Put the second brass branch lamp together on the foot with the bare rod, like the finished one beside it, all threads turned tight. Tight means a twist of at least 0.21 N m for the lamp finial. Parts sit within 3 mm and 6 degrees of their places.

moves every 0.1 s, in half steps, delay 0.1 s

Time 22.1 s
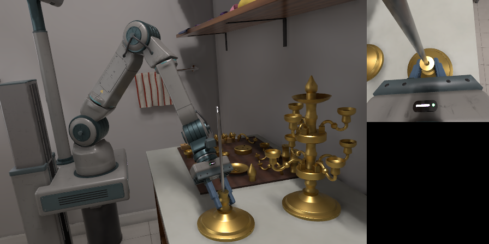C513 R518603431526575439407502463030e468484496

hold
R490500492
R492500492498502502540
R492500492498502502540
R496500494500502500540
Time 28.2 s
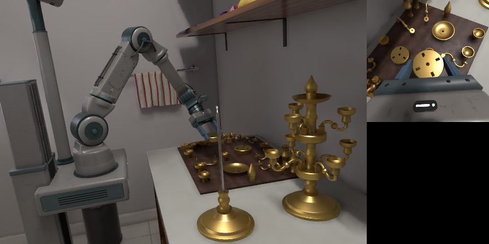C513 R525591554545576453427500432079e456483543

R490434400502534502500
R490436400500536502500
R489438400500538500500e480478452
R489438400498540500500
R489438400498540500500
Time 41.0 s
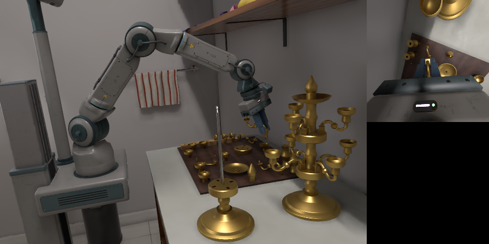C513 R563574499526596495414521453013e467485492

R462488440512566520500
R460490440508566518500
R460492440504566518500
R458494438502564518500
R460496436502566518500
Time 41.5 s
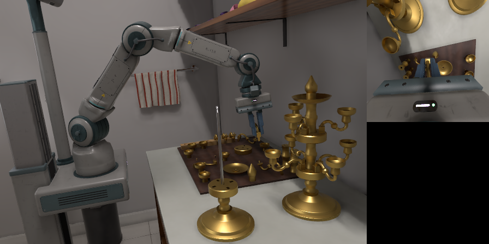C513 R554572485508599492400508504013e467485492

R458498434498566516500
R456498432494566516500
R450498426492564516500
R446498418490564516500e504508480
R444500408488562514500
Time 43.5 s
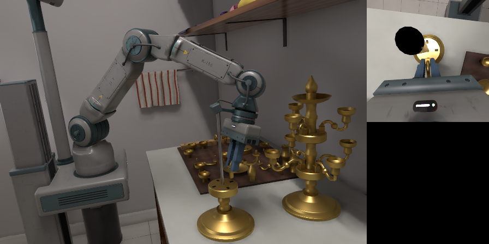C513 R524580436470595487460499592013e470491481

R500518500
R500522500
R500526500
R502526502
R502516502
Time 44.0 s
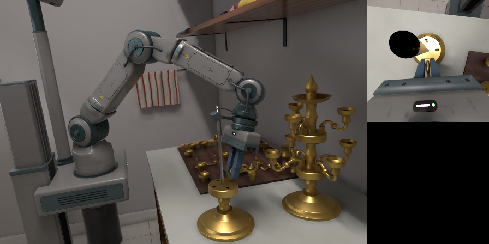C513 R524585436470595488461500592013e471492481

R502506500
R502500500
hold
R502500500500500500516
hold
hold
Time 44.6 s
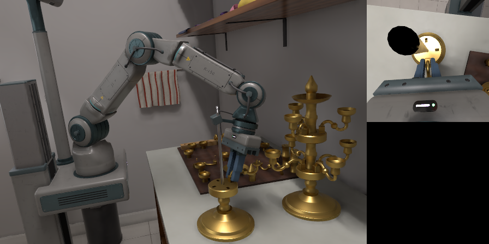C513 R524587436470595488461500592029e472493480

R498500500
R498494500
R504470502500498498500e488490496
R512442506500492498500
R526422524500482496500
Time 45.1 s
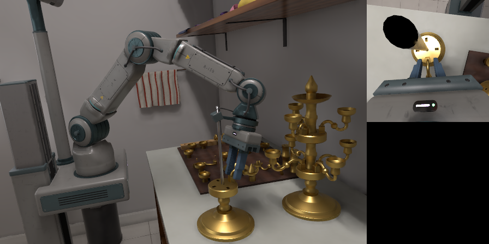C513 R525581437471595487459500591029e470491480

R540424548500472494500
R554448572498460490500
R560476584496450488500
R560498586494442490500
R558508580490436490500
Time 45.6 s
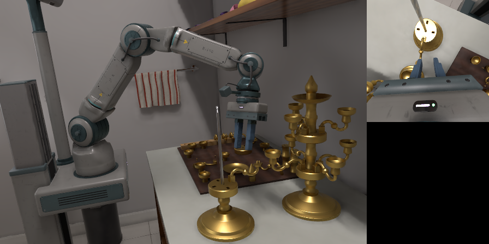C513 R538570454486596477429506570029e467485490

R552514570488434490500
R548514564486434492500e492488528
R544516560482436494500e496492526
R544518558478436496500e500494528
R544518560476438498500
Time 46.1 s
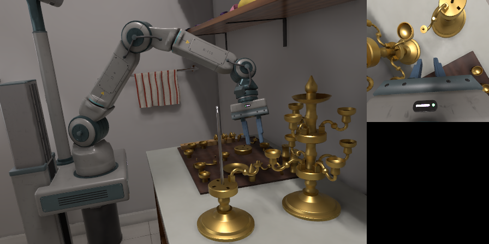C513 R549574469507593463404517524029e466483497

R544518558474438498500
R548520560470440500500
R550522566468442502500
R554530576466444502500
R556536582466448504500
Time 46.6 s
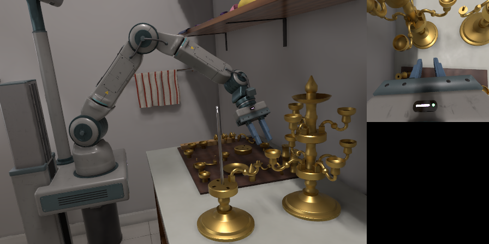C513 R561579485530582451407515467029e469484507

R556544586470458504500
R554550582474466502500
R540556558480476502500e540548542
R524556534488484500500e532542526
R510538512494494500500
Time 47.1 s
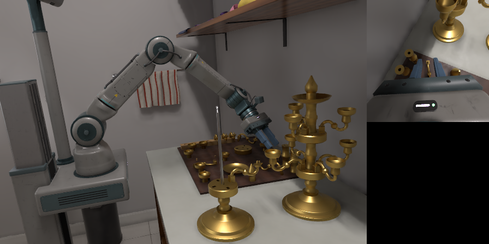C513 R574593504545571445422500437029e480497522

R502516504
hold
hold
hold
hold
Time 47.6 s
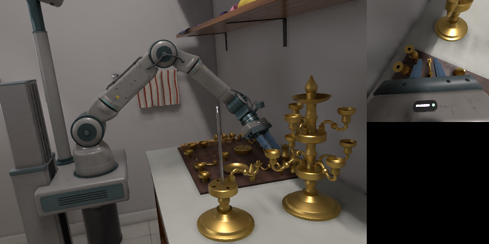C513 R574595504545570445423500436029e481498523

R504524490502498502500
R508548480502498504500
R512564474
R516558480
R512546484
R510532488
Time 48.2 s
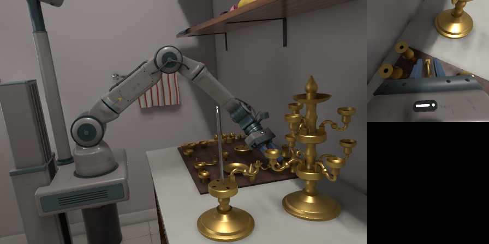C513 R577607500544572446423499436029e487506522

R504518492
hold
hold
hold
R500500500502500500471
hold
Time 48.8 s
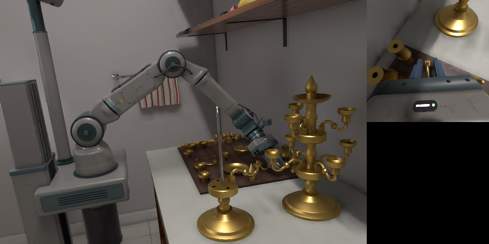C513 R578610498544572446423499436029e488508522

R500500500500500500500
hold
R500482500
R498452498
R492420486
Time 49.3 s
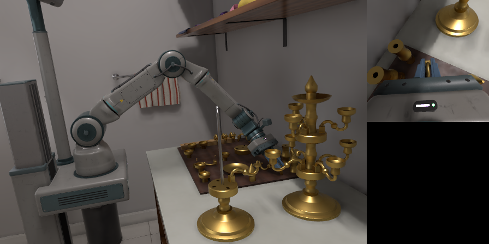C513 R578608498544572446423499436013e487505521

R482404468e458436464
R476400446
R470404434
R466410428
R464414426
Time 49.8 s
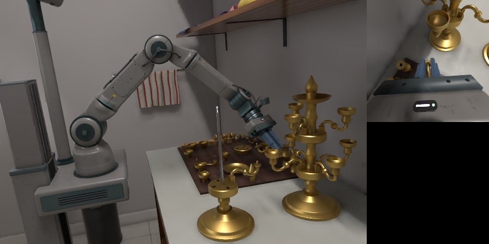C513 R572585487545572447424500436013e474489512

R462416422500500502500
R462420422
R460422420500490510500
R458428418498476524500
R458438418498462536500
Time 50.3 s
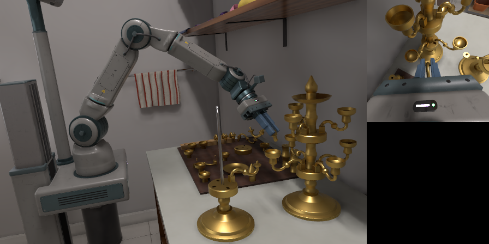C513 R564566470544573448425498434013e462479504

R460454424498452542500
R462470432498446544500
R464482438498442542500
R468490446500440540500e482510428
R472498452502438538500
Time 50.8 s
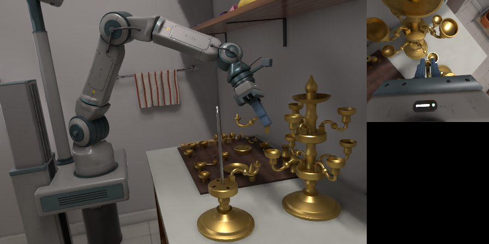C513 R553555450535587464468475409013e450476484

R474502456504438534500
R474506460506436532500
R474508462508436530500
R474512462508434526500
R476514462510434522500
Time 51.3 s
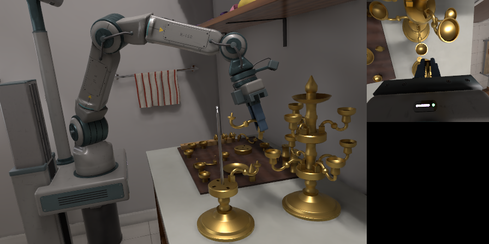C513 R547556439522596485528479406013e450483467

R476514466512434520500
R476516466514432518500
R476518466514432516500
R476520464516432514500e514560444
R476522464518434510500e516564444
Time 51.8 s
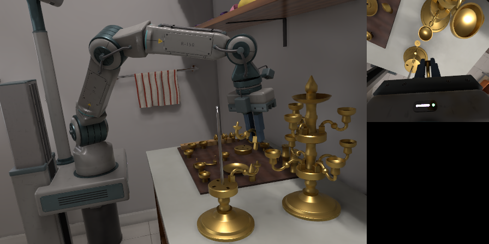C513 R541560431511599504574495433013e452492456

R474526462520434506500
R470526462522434504500
R464530462524434502500
R460536460526434500500
R450546474526436496500
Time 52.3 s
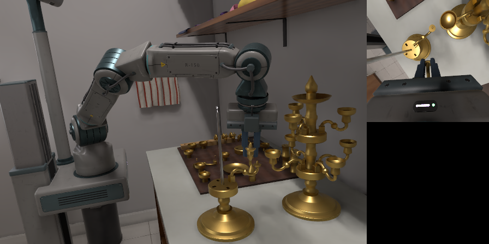C513 R533567421495596527599508491013e457512441

R438554502528440494500
R438550532524450494500
R454536556518464496500
R474520554510478496500
R488508530506490498500
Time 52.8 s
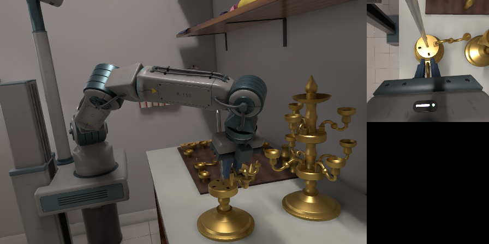C513 R521578424485590541595501533013e450515435

R496500506
hold
hold
R500498500498500500500
R500500500e498504496
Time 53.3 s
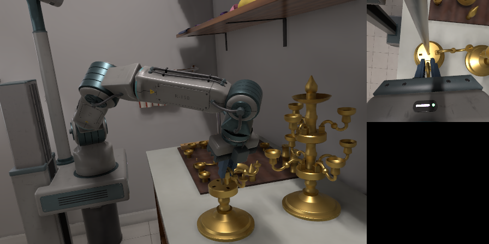C513 R519579428484589543593499537013e448514435

R504502504498496500500
R506506506496492500500
R506510506496492500500
R502514502
R498518498
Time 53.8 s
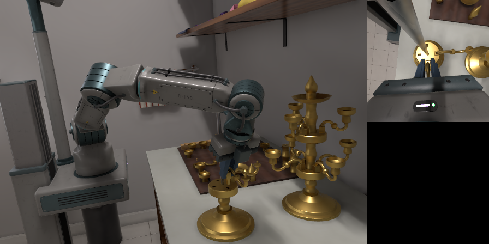C513 R520580429482590540591500541013e449514435

R498522500
R500526500
R500526500
R500516500
R500506500
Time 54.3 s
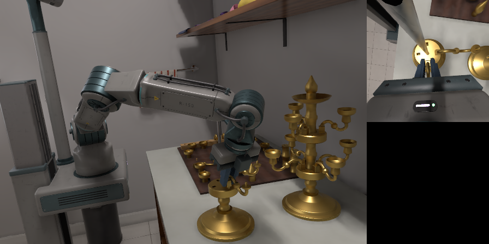C513 R520586429482590540591501541013e449517434

hold
hold
R500500500500500500523
hold
hold
hold
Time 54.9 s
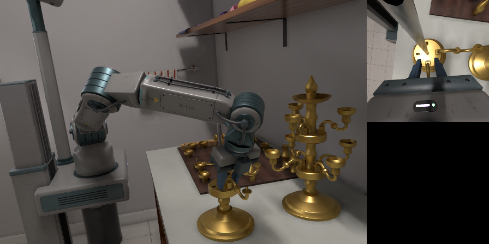C513 R520586429482590540591500541036e449517433

R502484498
R504456492
R514424490
R524404496502498500500
R540402510
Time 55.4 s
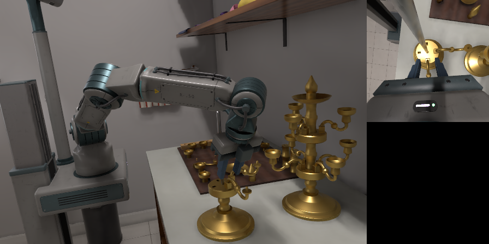C513 R523573427482590540591500541036e452514437

R554406524502496498500
R560420544502496498500
R560438566504496500500
R552462586504496500500
R545482602504496498500
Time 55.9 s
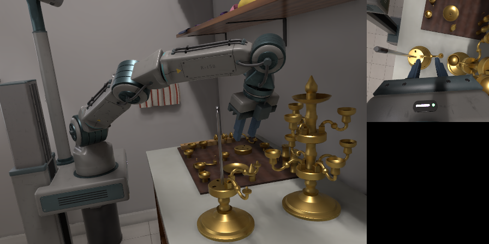C513 R537555440481589542590498544036e467514448

R531496610504496498500
R523506612504496498500e492476512
R519516612504494498500
R515520610506494496500
R513522612506494496500
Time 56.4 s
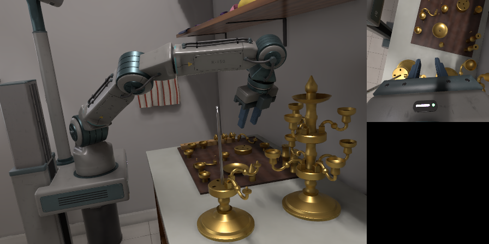C513 R542557468481588544588495548036e466508452

R513520612506494496500
R515520614506492496500
R513522612508492496500
R513522610508492496500
R513522610508492496500e524508520
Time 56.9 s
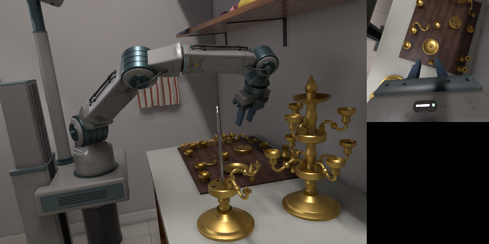C513 R545562494481586547584490553036e468506456

R513522614508492496500e528512522
R513524612508492494500e530512526
R513522612508492494500e532512532
R513522612506492494500e534514536
R513522612506492496500
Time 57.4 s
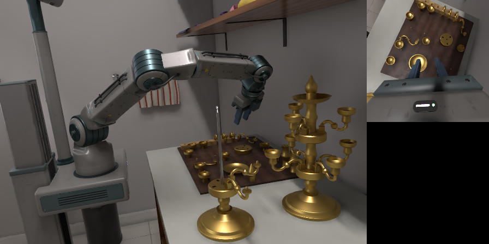C513 R548568522481584551580483558036e475509463

R513522612508494496500
R513520612508494496500
R511522612506494496500
R513522612506494496500
R513522612506494496500
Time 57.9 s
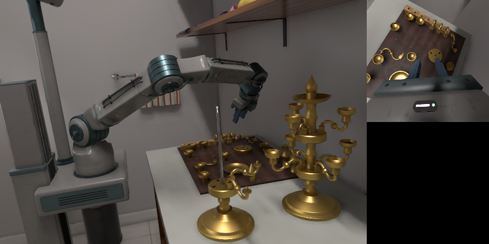C513 R550573551480582554575478562036e485513475

R513522612506496496500
R511522612504496496500
R511522612504496496500
R513522612504496496500
R515526610
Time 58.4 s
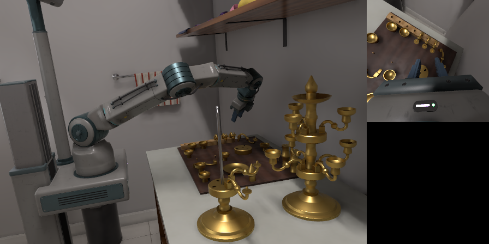C513 R553580582480580557572472564036e495522497

R517530608502498498500
R526538598502498498500
R540552580502498498500
R546558544502498498500
R544554498
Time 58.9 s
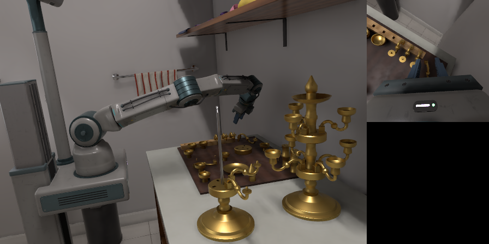C513 R560589604479579558570471565036e500533517

R534536474502500498500
R518516480
R504504496
hold
hold
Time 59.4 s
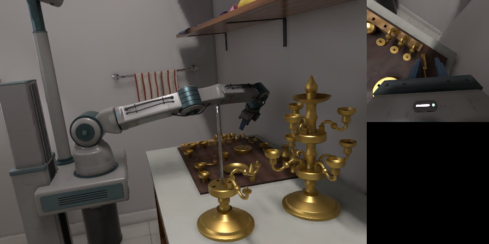C513 R565596601480579558569470565036e501543524

R492522508500500498500
R484544516
R482560518502500498500
R486558516
R488548512
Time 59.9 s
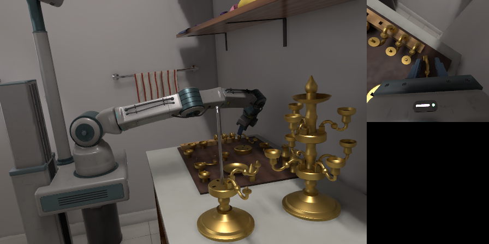C513 R563604604481578559569468565036e501545522

R490534510
R496518504
hold
R500500500
hold
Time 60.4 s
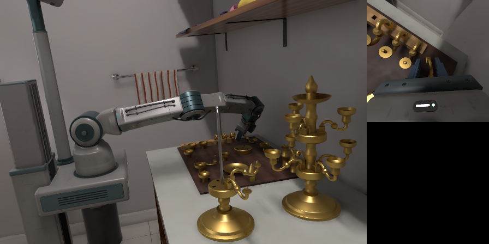C513 R561611606481578559569468565036e502548521

hold
R500498500500500500464
hold
hold
hold
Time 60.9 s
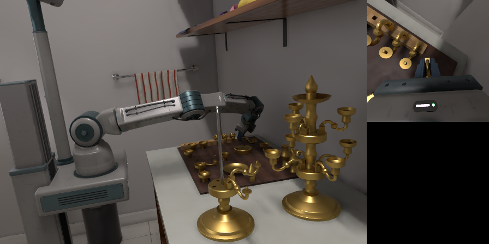C513 R561610606481578559569468565013e502547521

R500494500
R500468498498502502500
R500436496496506504500e496468494
R496408484494512506500
R490400466490520512500
R482412436486526516500
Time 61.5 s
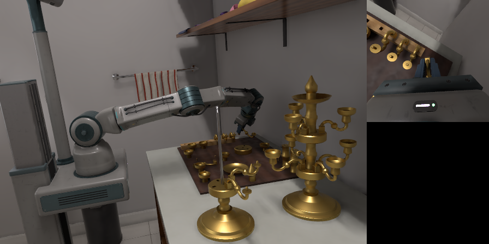C513 R561600605481579558572471563013e501541519

R474436414484530518500
R470458396482536520500
R467472388480542522500
R465482388478548526500
R467488390476554526500
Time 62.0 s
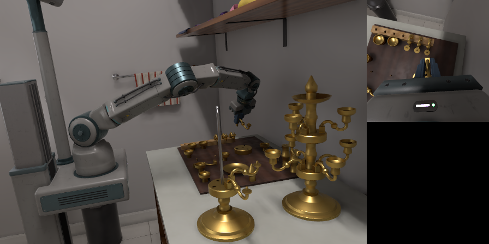C513 R555584583484585551591492541013e495519501

R469492396474558526500
R471494404474560524500
R474494412474560522500
R476494416476560522500
R478494420476562520500
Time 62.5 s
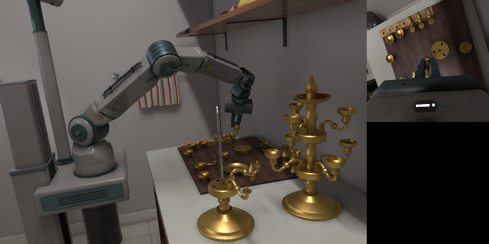C513 R547582555489592537597518484013e480498491

R478494422476564518500
R478494426476564514500
R478494426478564512500
R480494426478564510500
R480494428480566510500e464468508
